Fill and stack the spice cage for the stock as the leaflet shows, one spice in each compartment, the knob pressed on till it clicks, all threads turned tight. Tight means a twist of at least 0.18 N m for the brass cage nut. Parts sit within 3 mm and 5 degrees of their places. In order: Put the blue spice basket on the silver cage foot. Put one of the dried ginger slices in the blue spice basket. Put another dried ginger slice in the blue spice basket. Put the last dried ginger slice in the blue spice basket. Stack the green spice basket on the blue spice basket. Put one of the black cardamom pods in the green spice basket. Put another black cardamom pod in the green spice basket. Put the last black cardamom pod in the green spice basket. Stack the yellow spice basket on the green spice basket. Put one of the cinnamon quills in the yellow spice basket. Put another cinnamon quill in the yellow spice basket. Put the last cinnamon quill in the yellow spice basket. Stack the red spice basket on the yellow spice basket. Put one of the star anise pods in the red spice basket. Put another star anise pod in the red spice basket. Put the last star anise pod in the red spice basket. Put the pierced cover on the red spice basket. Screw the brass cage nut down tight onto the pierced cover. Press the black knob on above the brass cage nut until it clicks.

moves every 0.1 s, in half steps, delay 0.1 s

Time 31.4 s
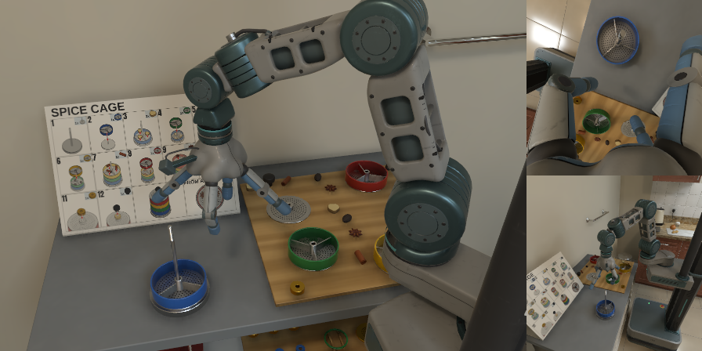C534 R482644433499600500519500598078t500455654i624500638m500552658r376500638e542548405

R579522566500524500500t500511478m500487481
R580524565500522500500t500510487m500486472
R578524564500522500500t500503495m500489478
R578526564500524500500t500503498m500491487
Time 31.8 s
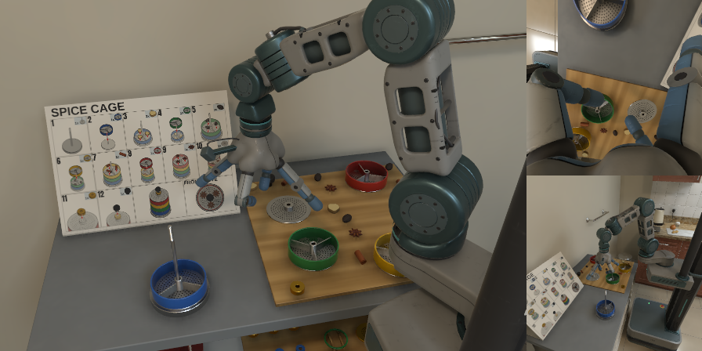C534 R497649446500600500534500594049t500469630i624500638m500537640r376500638e548548409

R578528564501524498500t500504498m500500502
R578530564501522498500t500502499m500500499
R576532563500524500500m500498498
R576534563500524500500
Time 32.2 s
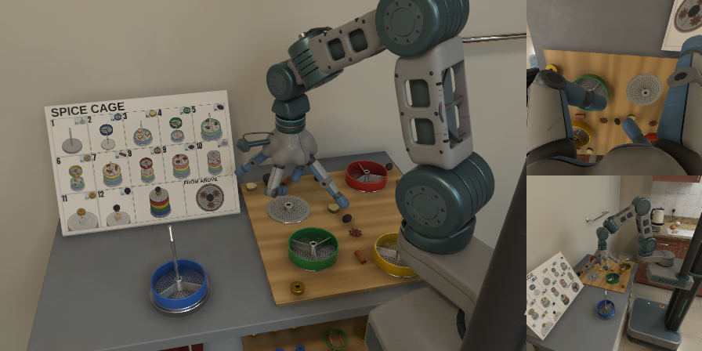C534 R514655460500600500550500587039t500473627i624500638m500531631r376500638e554548416

R576536563500524500500
R574540563500524500500
R568546556502526501500
R561552550502526501500
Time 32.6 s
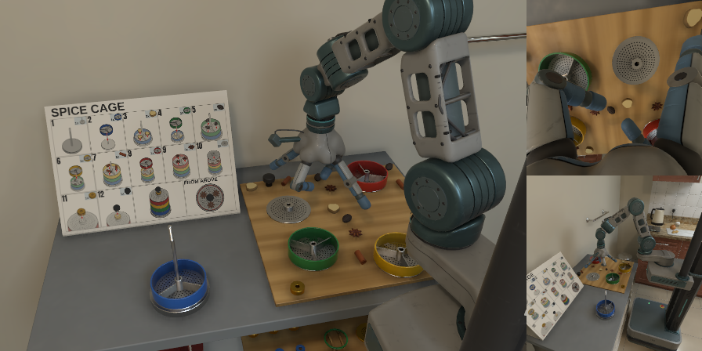C534 R530663473500600499564501576037t500472627i624500638m500529628r376500638e559551427

R547550537501522498500
R528546524501518498500
R511530510502512501500
R504512501
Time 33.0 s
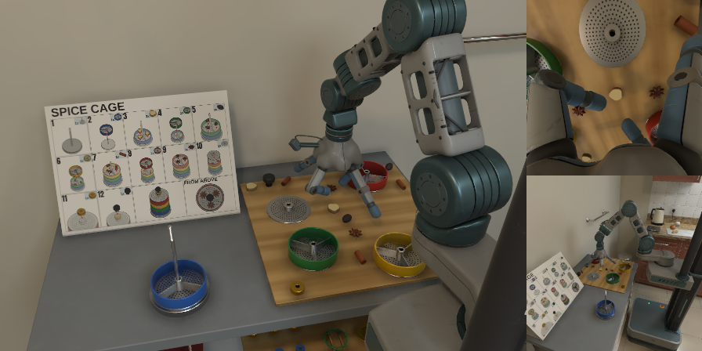C534 R540674482500600499577500564037t500472627i624500638m500529628r376500638e560556438

hold
hold
hold
hold
R500516500
